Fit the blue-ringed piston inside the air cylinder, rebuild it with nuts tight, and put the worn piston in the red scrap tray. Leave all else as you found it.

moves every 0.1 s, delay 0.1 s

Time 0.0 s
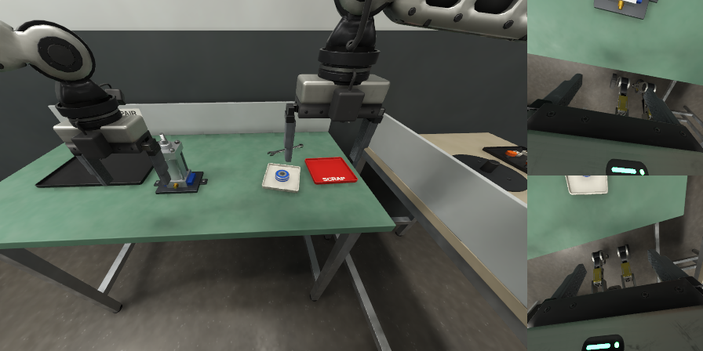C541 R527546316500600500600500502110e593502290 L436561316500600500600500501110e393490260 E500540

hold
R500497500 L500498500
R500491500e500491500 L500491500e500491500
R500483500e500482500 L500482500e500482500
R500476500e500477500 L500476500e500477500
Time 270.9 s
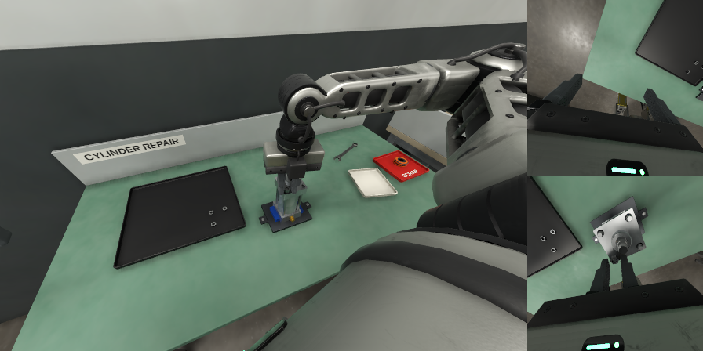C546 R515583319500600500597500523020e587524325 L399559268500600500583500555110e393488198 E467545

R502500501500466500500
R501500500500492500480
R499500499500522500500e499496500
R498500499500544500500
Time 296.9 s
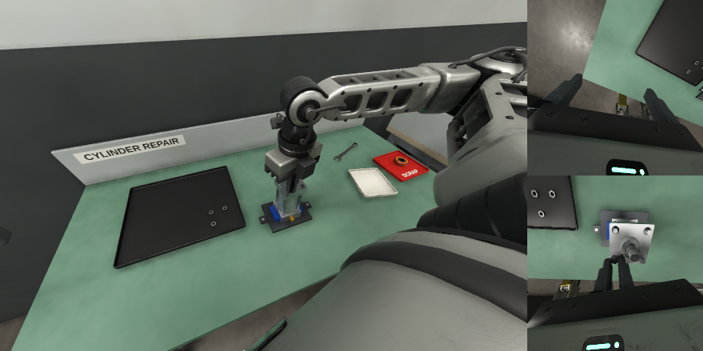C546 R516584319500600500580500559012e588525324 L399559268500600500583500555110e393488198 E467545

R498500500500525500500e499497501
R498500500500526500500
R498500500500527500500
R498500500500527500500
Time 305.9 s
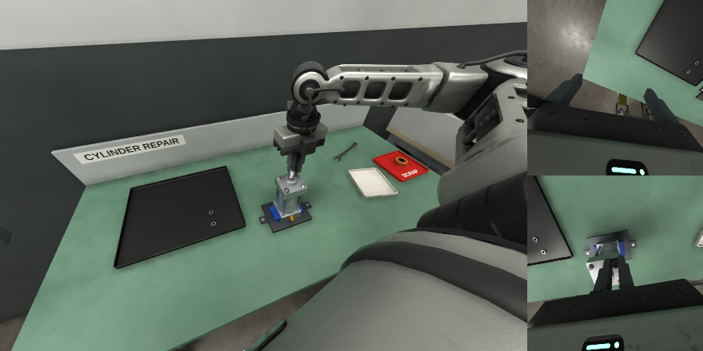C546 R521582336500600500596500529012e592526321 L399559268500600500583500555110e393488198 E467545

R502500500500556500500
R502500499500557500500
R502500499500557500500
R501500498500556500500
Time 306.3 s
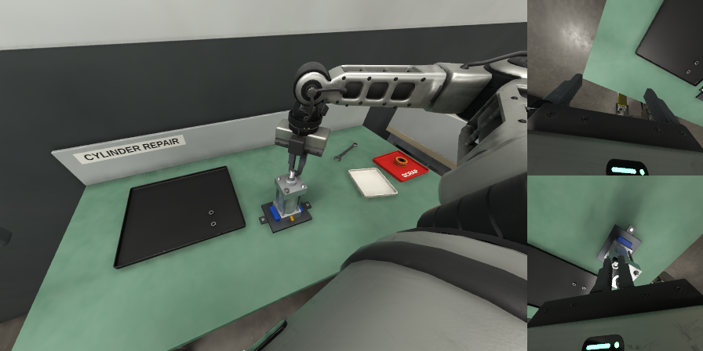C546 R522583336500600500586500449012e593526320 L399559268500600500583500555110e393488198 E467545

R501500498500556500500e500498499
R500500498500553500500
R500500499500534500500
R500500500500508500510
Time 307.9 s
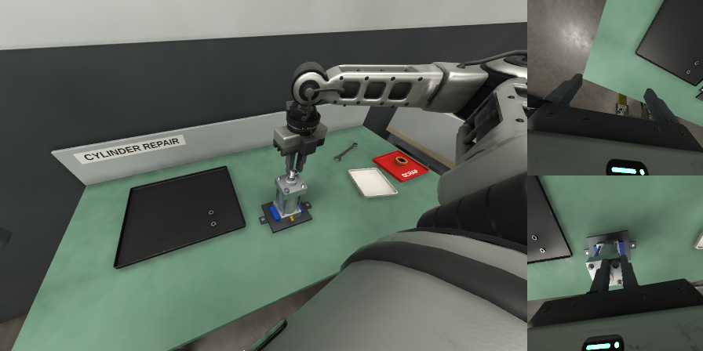C546 R521583336500600500587500550020e592526321 L399559268500600500583500555110e393488198 E467545

R501500500500522500500
R502500501500545500500e500498499
R502500500500555500500
R502500500500556500500
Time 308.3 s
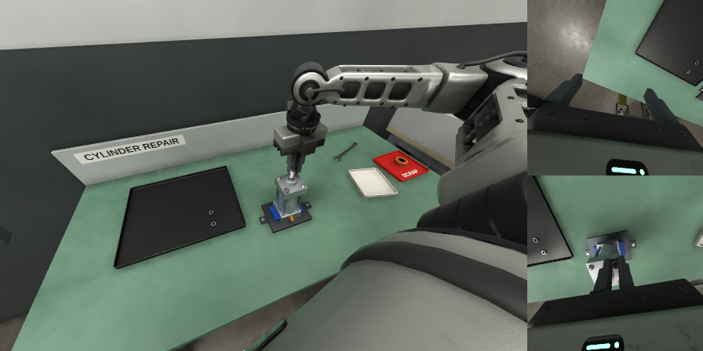C546 R521583336500600500592500539012e592526321 L399559268500600500583500555110e393488198 E467545

R502500499500556500500
R502500499500556500500
R501500498500557500500e503497498
R501500498500557500500
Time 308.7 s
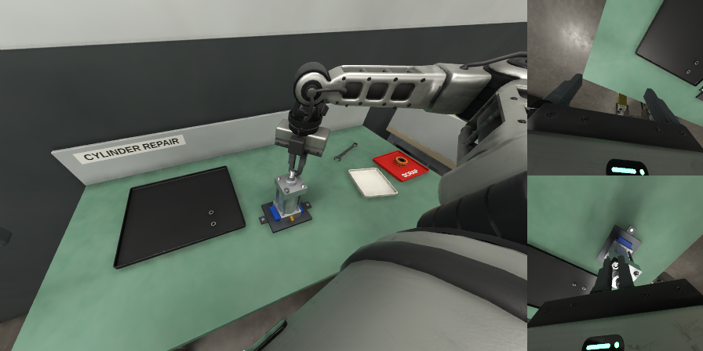C546 R522583336500600500586500449012e593526320 L399559268500600500583500555110e393488198 E467545

R500500498500556500500
R500500498500552500500
R500500499500533501500
R499500500500509501510
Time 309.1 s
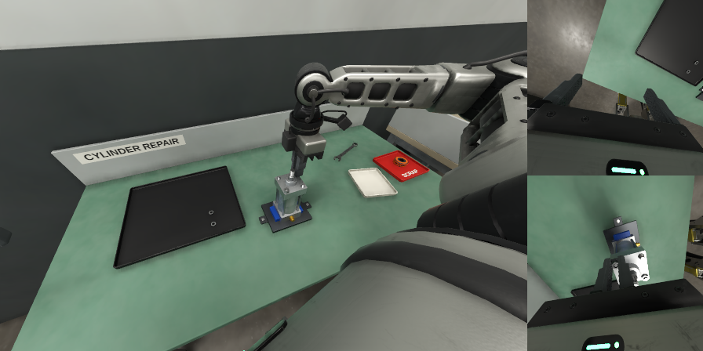C546 R523583335500600500522500402012e593526320 L399559268500600500583500555110e393488198 E467545

R499500501500479500508
R499500502500456500500
R499500502500445500500e498498501
R499500502500444500500
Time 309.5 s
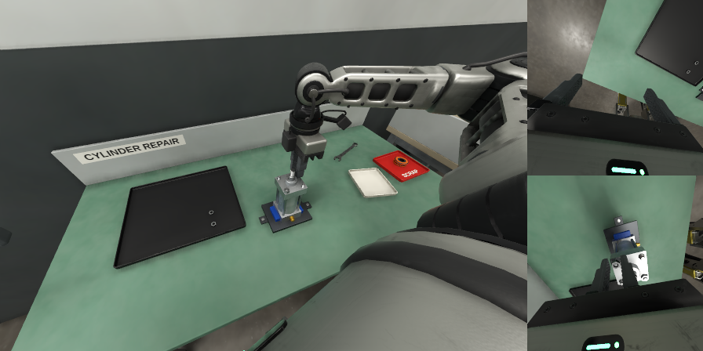C546 R523583335500600500533500406020e593526320 L399559268500600500583500555110e393488198 E467545

R498500501500444500500
R498500501500443500500
R498500501500443500500
R498500500500444500500e499497501
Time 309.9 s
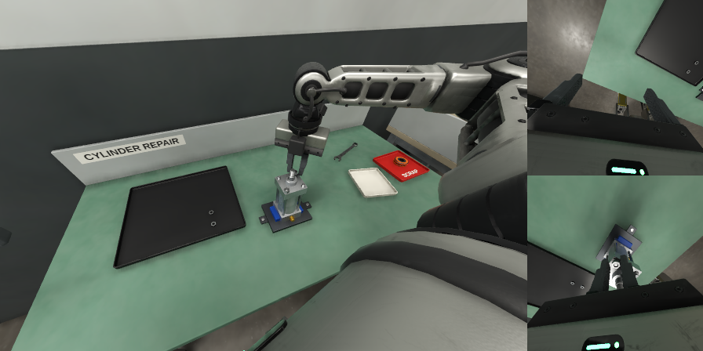C546 R522583336500600500596500471020e592526321 L399559268500600500583500555110e393488198 E467545

R498500499500444500500
R498500499500447500500
R499501500500467500500
R499500501500492500480
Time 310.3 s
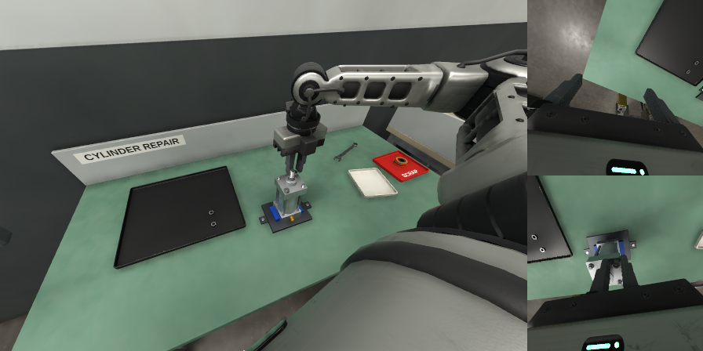C546 R521583336500600500587500550020e592526321 L399559268500600500583500555110e393488198 E467545

R501500500500521500500
R502500500500544500500
R502500500500555500500e502497498
R502500500500556500500
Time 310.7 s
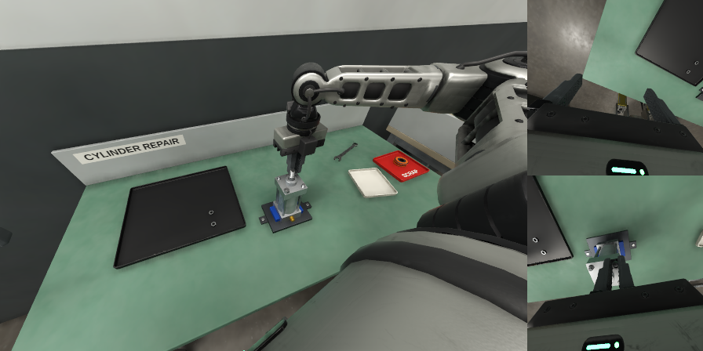C546 R521583336500600500596500529012e592526321 L399559268500600500583500555110e393488198 E467545

R502500499500556500500
R502500499500557500500
R501500498500557500500
R501500498500556500500
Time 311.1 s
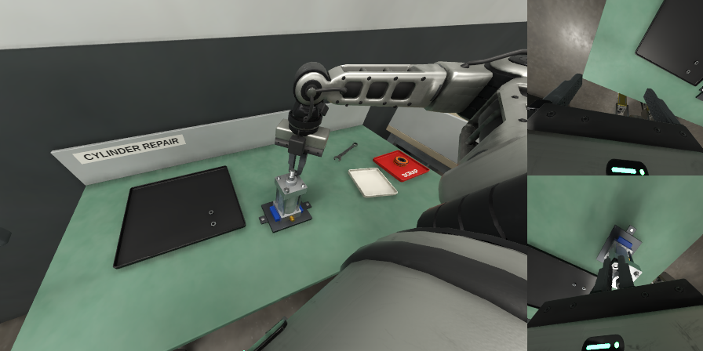C546 R522583336500600500586500449012e593525320 L399559268500600500583500555110e393488198 E467545

R500500498500556501500
R500500498500553501510e502499498
R499500499500533500508
R499500499500512500500
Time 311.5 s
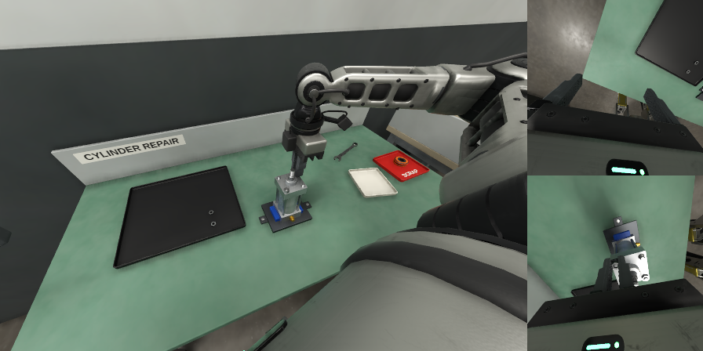C546 R523583335500600500521500402021e593526320 L399559268500600500583500555110e393488198 E467545

hold
R501500500
hold
hold
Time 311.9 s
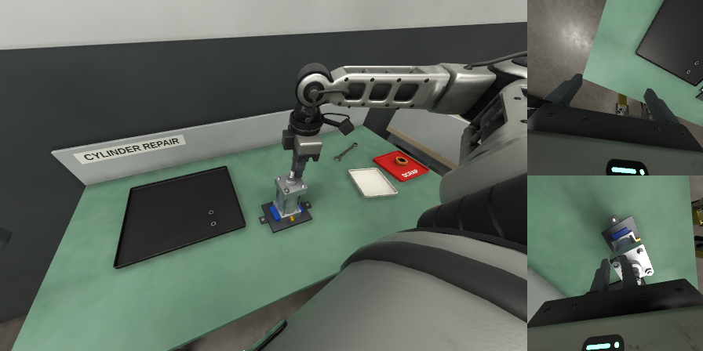C546 R523583335500600500511500401020e593526320 L399559268500600500583500555110e393488198 E467545

hold
R500500501500477500500
R499500502500454500500
R499500502500444500500
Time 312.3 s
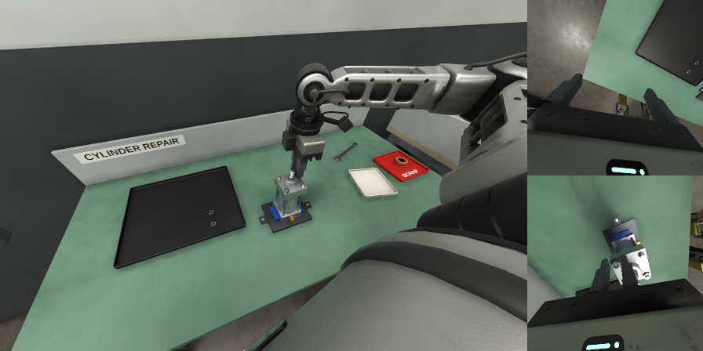C546 R523583335500600500533500406020e593526320 L399559268500600500583500555110e393488198 E467545

R498500502500444500500e499497501
R498500501500444500500
R498499501500443500500
R498500501500443500500
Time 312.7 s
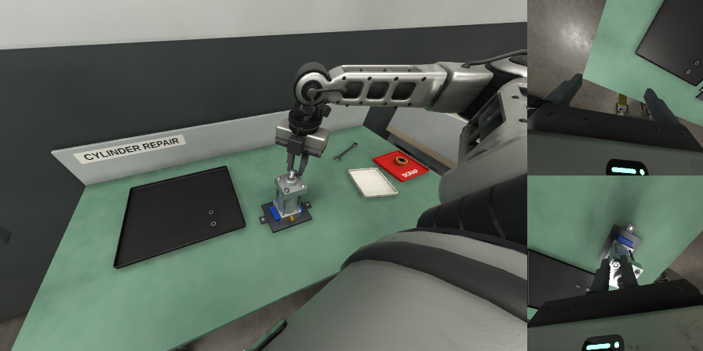C546 R522583336500600500587500451020e593525321 L399559268500600500583500555110e393488198 E467545

R498500501500444500500
R498500500501444500500e498497501
R498500499501447500500
R498500499500466500500
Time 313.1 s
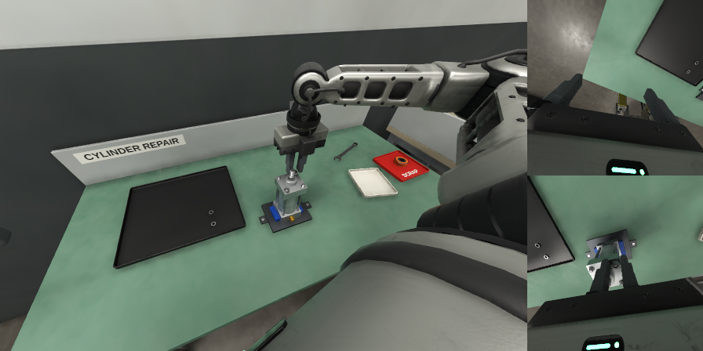C546 R521583336500600500591500542020e592525321 L399559268500600500583500555110e393488198 E467545

R499500500499492500480
R501500500500522500500
R502500500500544500500
R503500500500554500500
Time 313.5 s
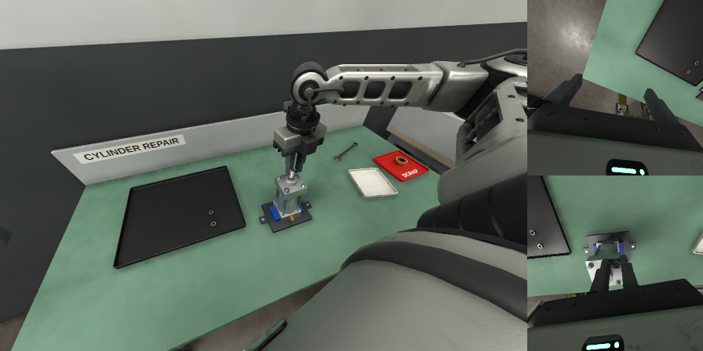C546 R521583336500600500592500539020e592525321 L399559268500600500583500555110e393488198 E467545

R503500501500556500500
R502500500500557500500e503499498
R502501499500557500500
R502501499500556500500
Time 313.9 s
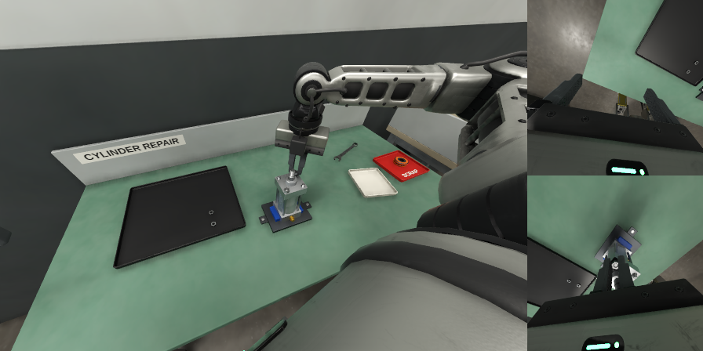C546 R522583336500600500591500458012e592526321 L399559268500600500583500555110e393488198 E467545

R501501498500556500500
R501501498500557500500e500497499
R501501498500553500500
R500501499500533500500
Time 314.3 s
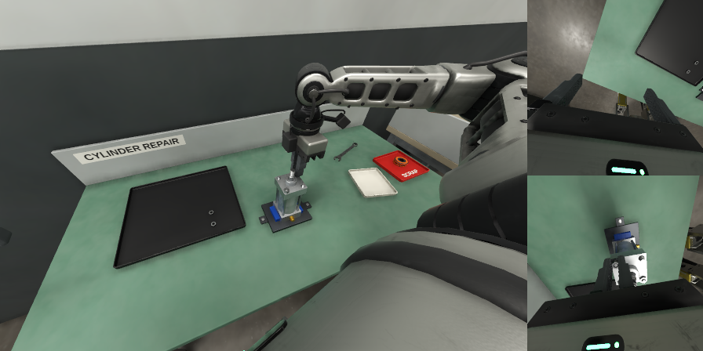C546 R523583335500600500530500405012e593526320 L399559268500600500583500555110e393488198 E467545

R500501500500508500510
R499500501500479500508
R499500502500456500500
R499500502500445500500
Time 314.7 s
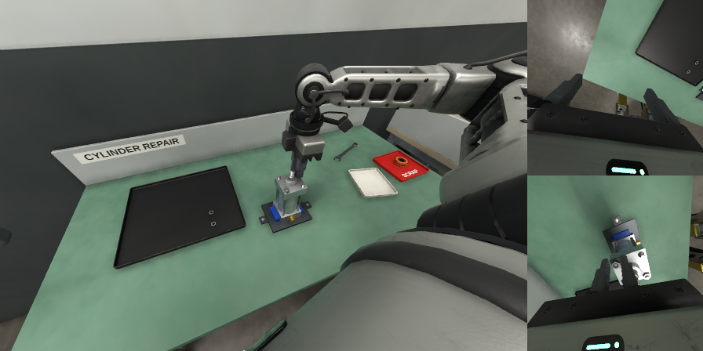C546 R523583335500600500524500403020e593526320 L399559268500600500583500555110e393488198 E467545

R499500502500443500500
R498500502500443500500
R498500501500444500500e496498502
R498500500500444500500
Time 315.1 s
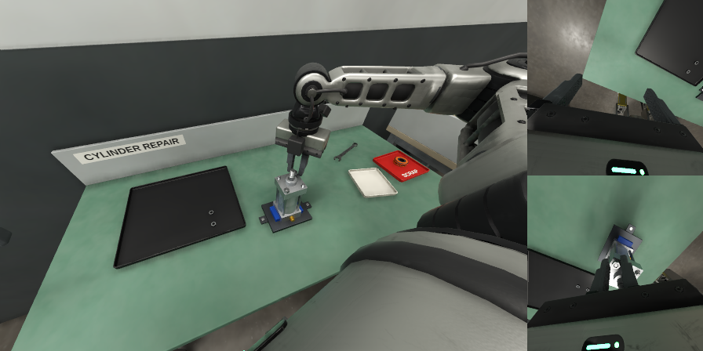C546 R522583336500600500592500461020e593526321 L399559268500600500583500555110e393488198 E467545

R497500500500443500500
R498500500500443500500
R498500500500448500500e498496501
R499500500500467500500
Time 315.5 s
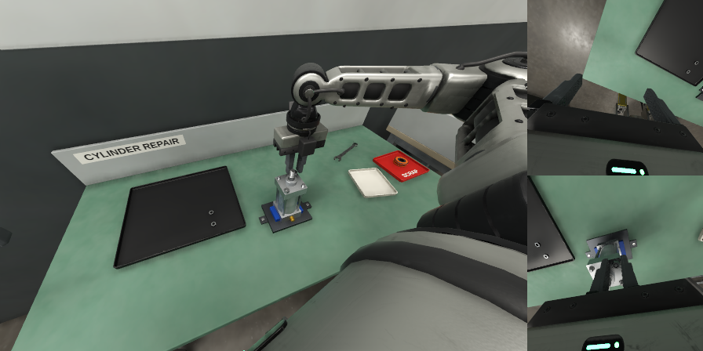C546 R521583336500600500591500542020e592526321 L399559268500600500583500555110e393488198 E467545

R499500500500491500480
R501500500500521500500
R502500500500545500500
R502500500500555500500
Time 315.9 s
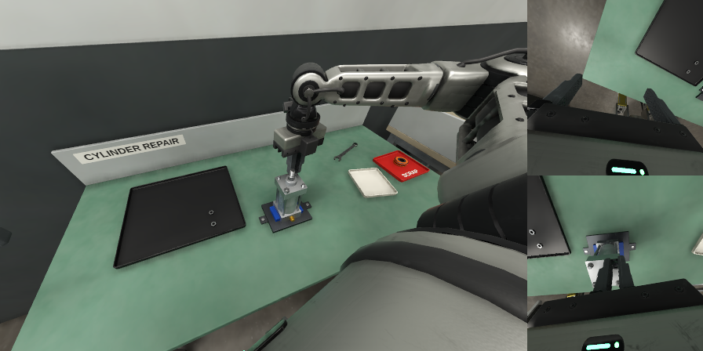C546 R521583336500600500588500548012e592525321 L399559268500600500583500555110e393488198 E467545

R502500500500556500500
R502500499500556500500
R502500499500557500500
R502500498500557500500e502498498
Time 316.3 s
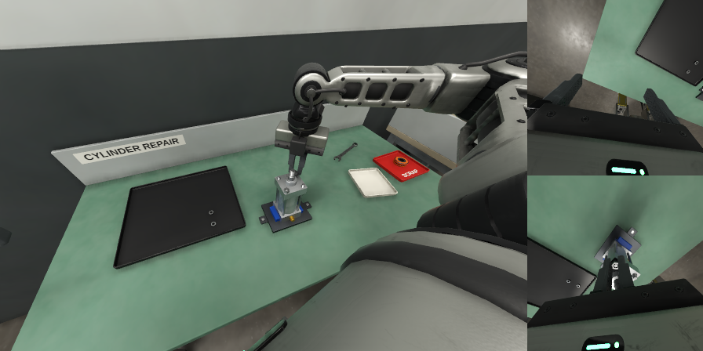C546 R522583336500600500591500458012e592526321 L399559268500600500583500555110e393488198 E467545

R501500498500556500500
R501500498500556500500
R500500498500553500500
R500500499500534500500
